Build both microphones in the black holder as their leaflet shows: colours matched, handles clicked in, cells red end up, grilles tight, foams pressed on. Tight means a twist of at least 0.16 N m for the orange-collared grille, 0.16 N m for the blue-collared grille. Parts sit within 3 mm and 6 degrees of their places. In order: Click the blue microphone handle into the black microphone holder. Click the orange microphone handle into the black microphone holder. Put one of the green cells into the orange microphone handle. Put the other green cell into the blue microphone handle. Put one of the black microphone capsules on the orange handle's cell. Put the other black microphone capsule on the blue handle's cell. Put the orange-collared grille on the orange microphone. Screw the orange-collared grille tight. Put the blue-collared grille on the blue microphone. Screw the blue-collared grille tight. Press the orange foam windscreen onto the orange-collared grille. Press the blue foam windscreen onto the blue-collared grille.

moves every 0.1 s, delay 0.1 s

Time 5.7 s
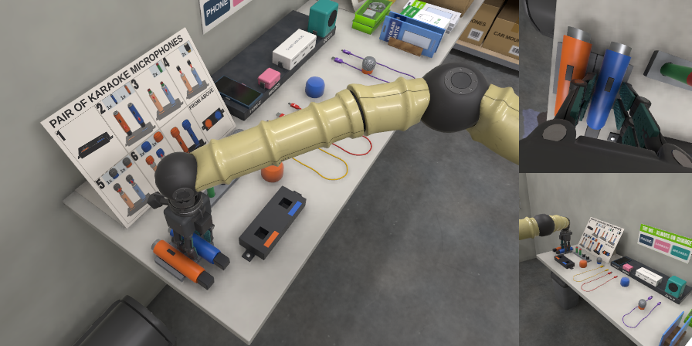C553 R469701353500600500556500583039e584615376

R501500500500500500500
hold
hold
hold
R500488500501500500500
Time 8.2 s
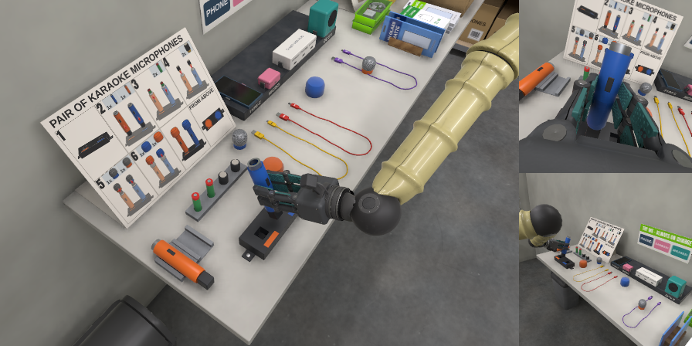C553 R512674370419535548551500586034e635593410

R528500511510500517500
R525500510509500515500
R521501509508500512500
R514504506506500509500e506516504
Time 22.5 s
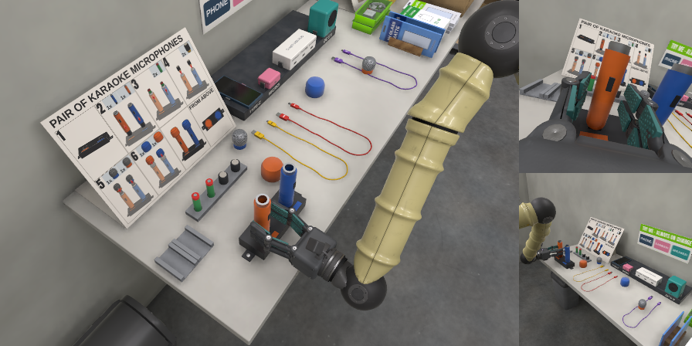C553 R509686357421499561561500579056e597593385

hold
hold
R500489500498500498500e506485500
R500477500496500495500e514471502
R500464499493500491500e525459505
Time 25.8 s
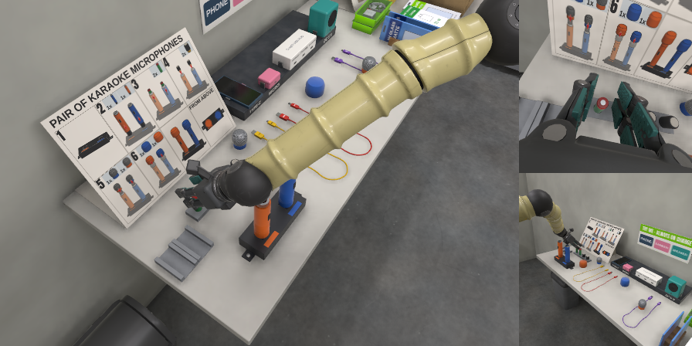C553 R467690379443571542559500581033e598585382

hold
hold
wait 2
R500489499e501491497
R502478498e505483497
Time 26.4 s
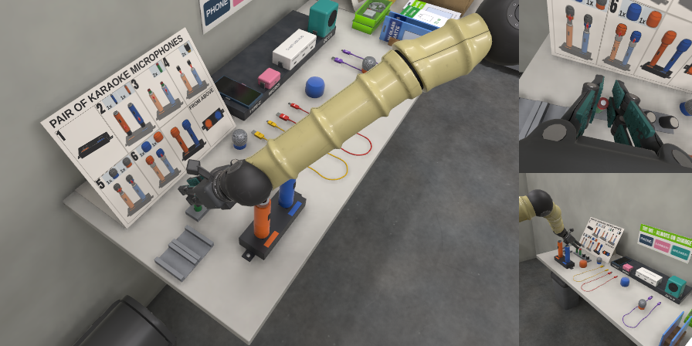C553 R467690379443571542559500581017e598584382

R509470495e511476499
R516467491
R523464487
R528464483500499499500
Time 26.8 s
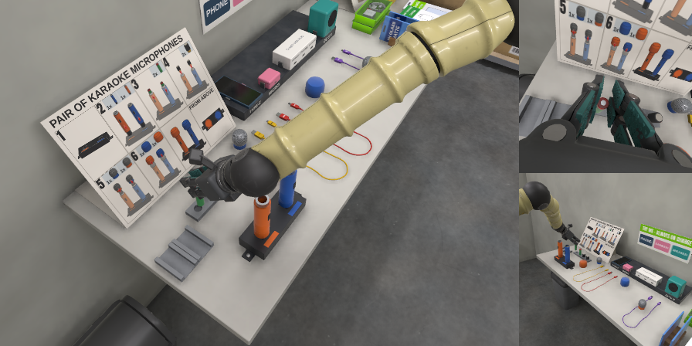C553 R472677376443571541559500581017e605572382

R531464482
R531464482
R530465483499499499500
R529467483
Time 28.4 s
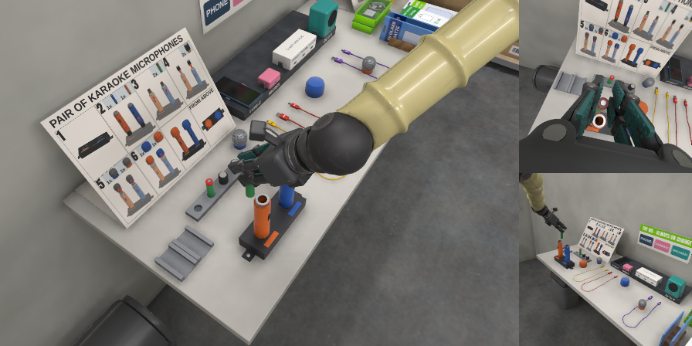C553 R499647361444574538557500583017e628548383

R512507499497500495500
R506509499
R502509499
hold
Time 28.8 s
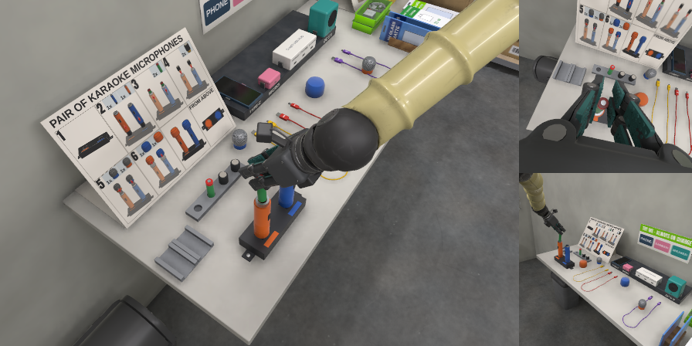C553 R504650361448578536556500583017e630548384

R500501500
hold
hold
R503504498502501504500
R505508496505501507500
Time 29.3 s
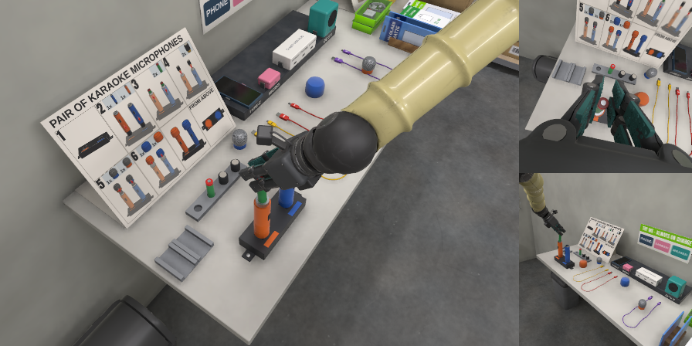C553 R504651361448578536556499583017e630549384

R504514497505500506500
R502518498502500503500
R500517499
R500512500500500501500
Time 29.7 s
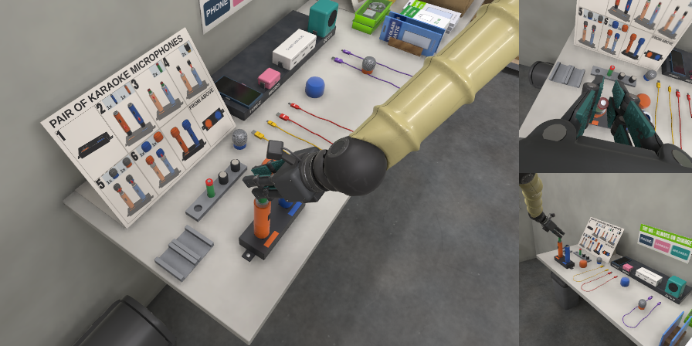C553 R505656360443571540557500582017e628551385

hold
hold
R500500500
hold
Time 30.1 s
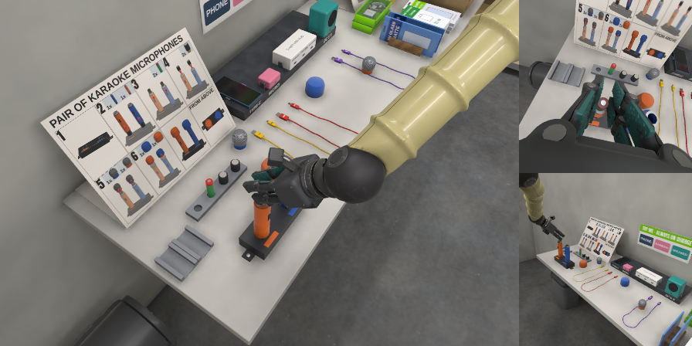C553 R505659360442571540557500582017e627553386

R500500500500500500517
hold
R500499499
hold
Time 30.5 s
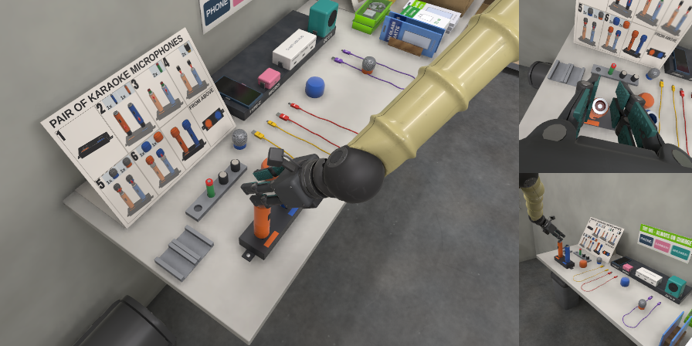C553 R505659360442571540557500582034e627553386

hold
hold
hold
R495497505500499500500
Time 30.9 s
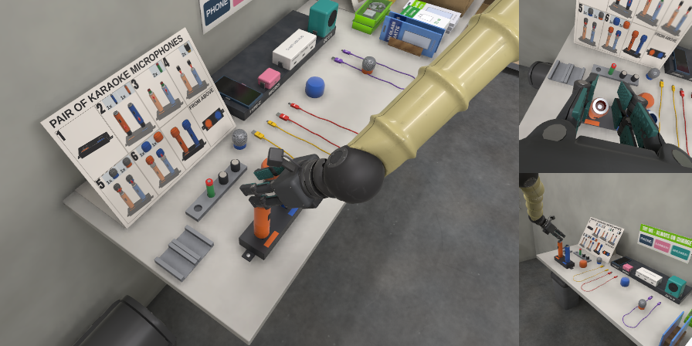C553 R505659360442571540557500582034e627553386

R489496511
R480505519501498500500
R472516526501497500500e487517504
R466523531500496501500e484523506
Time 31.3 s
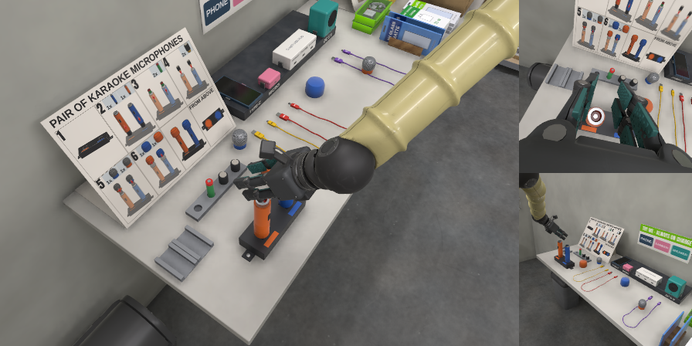C553 R500659365441571539556500583034e625554386

R465523532500496502500e483527507
R466523533501496501500e482529507
R466522533501496501500e482529506
R468521529501497502500
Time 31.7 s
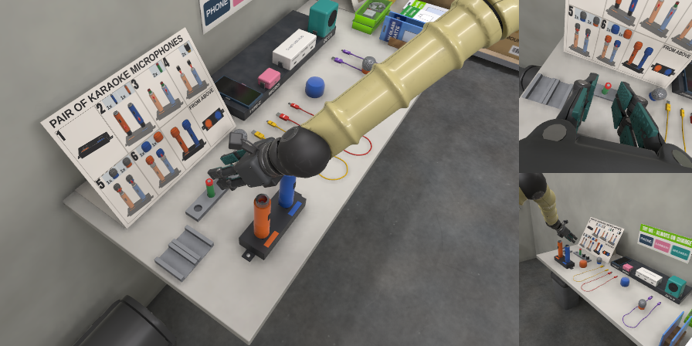C553 R485669378439570536551500586034e618565389

R474520523501498502500
R484518514500498501500
R493515507
R498509502
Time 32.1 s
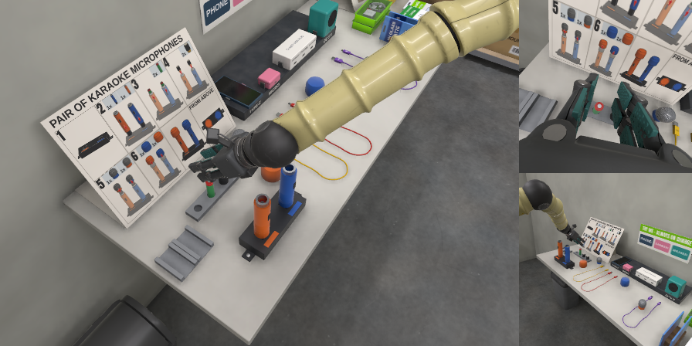C553 R474679389437570534548500588034e611577390

hold
R500500499
hold
R500502499
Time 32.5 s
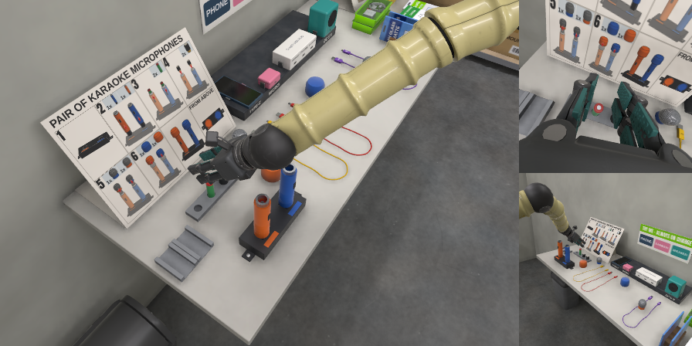C553 R474681389436569534547500588034e611578390

R501510499
R501519498
R500522499
R500517500
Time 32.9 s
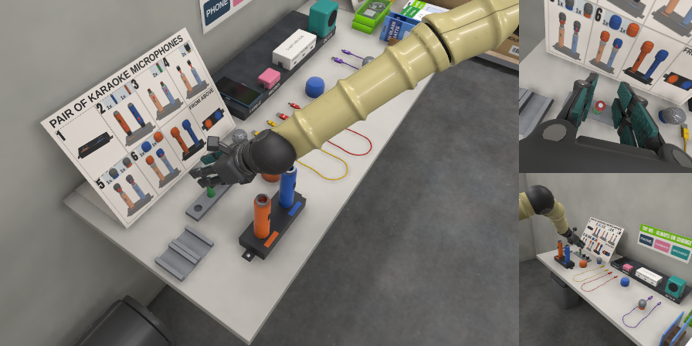C553 R474685389436569534547500588034e610581391

R500509500
hold
hold
R500500499501500500466
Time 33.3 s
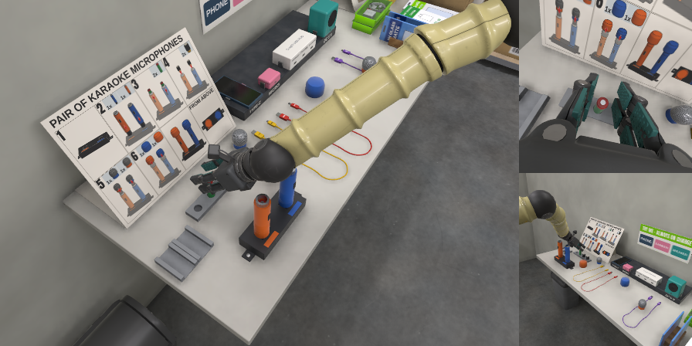C553 R474690389436569534548500588034e609584392

hold
hold
hold
hold
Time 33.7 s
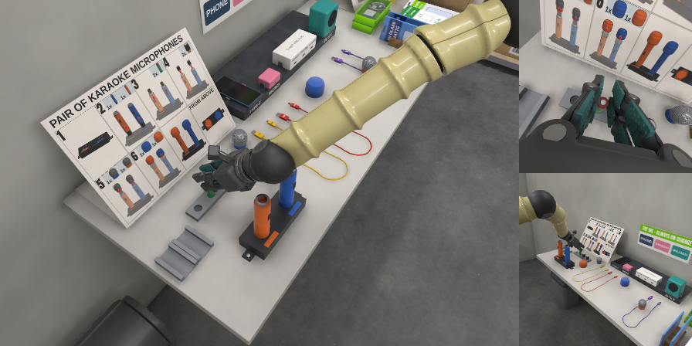C553 R474690389436569535548499588017e608584392

hold
R501489500
R503478499
R511469497
R520466495
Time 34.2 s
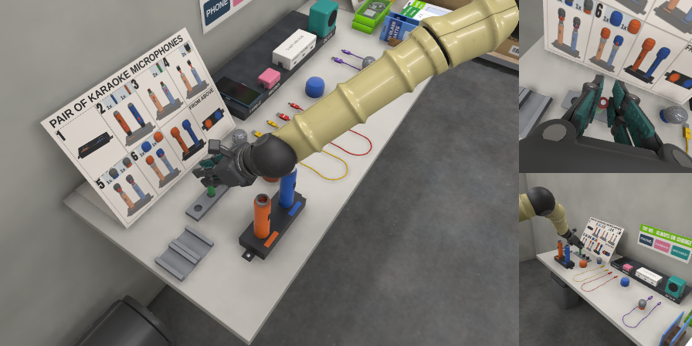C553 R475684389436569535547499588017e610581391

R529464494499499500500e529467503
R535464493
R538465492500499500500
R538465492
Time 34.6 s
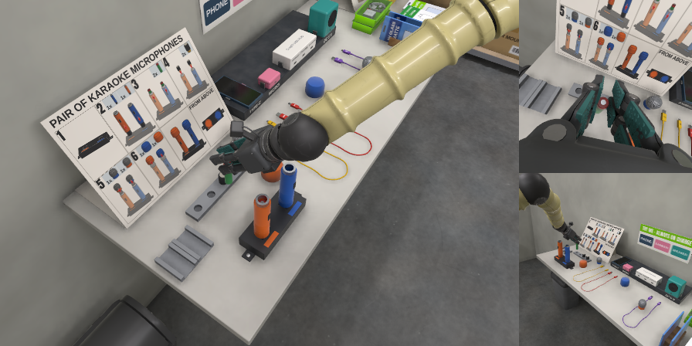C553 R490667385435568534546500589017e626564394

R537465492
R536466492500499499500
R532470493
R527475494
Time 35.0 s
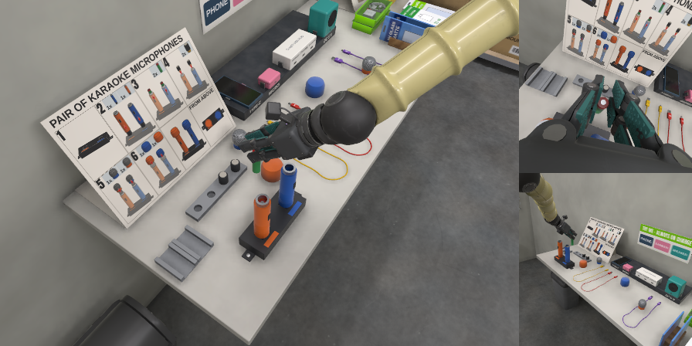C553 R505652382435568533545500589017e642553394

R519482496
R512489498
R507494499
R503496500
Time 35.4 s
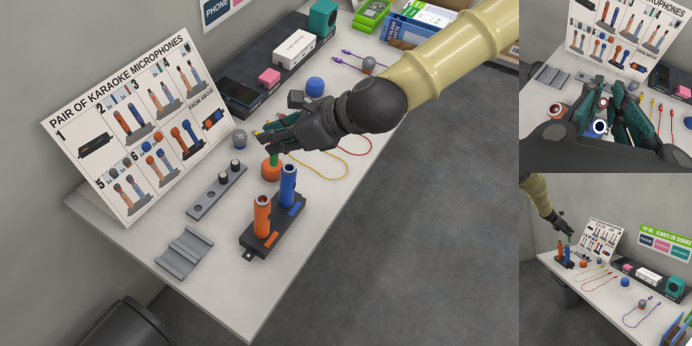C553 R511647381435569533545500589017e648549393

hold
hold
hold
R507502500498500497500
R513503500496500494500
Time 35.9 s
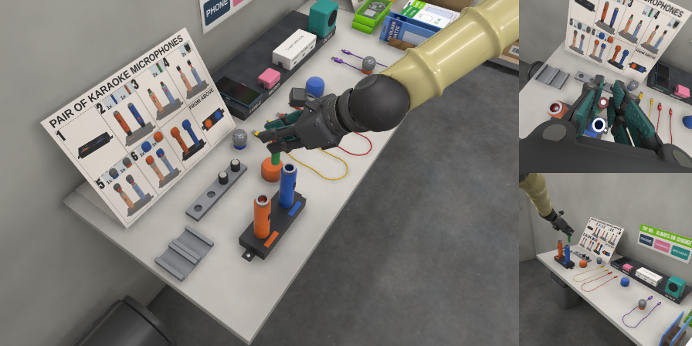C553 R512646381436569533545500589017e650547393

R514504500496500494500
R511507500497500495500
R506509500498500497500
R502509500
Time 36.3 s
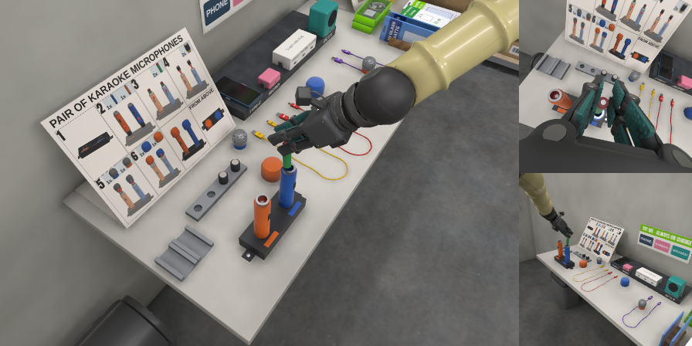C553 R517648381441575529545501589017e652546393

R501505499
hold
hold
hold
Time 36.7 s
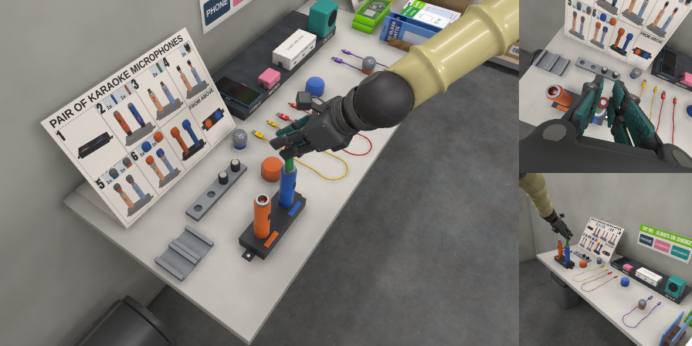C553 R518651381442576529545501589017e652547393

R503504499502500504500
R505509497504500508500
R504514498503500507500
R502519499501500504500
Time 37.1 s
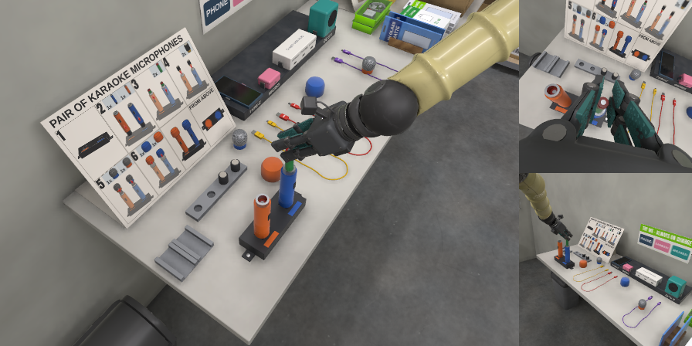C553 R519653380436570532545501589017e653551397

R500517499e496511507
R500511499
R501504499
hold
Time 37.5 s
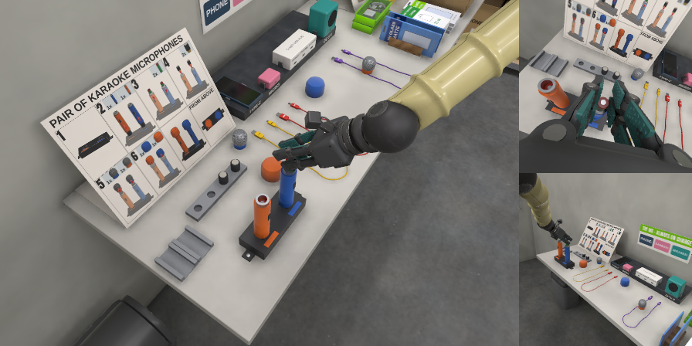C553 R520659380435569532545502589017e651555399

R500501500
hold
R500499499501500500517
hold
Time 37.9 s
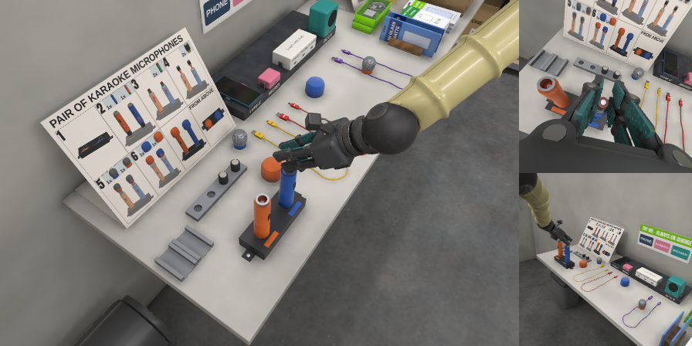C553 R520660380435569532545502589017e651555399

R500499500
hold
hold
hold
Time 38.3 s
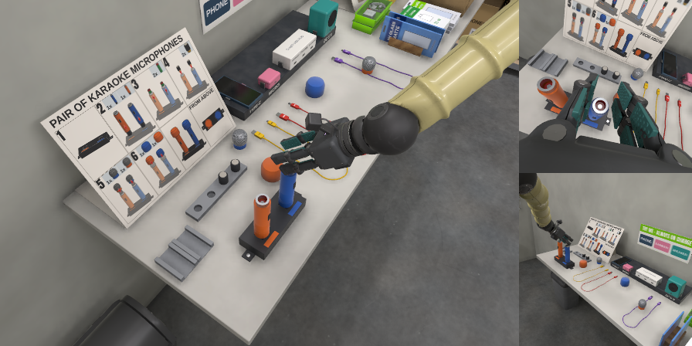C553 R520659380435569532545501589034e651555399

hold
hold
R494496502
R487494506499501499500
R477500511499503498500
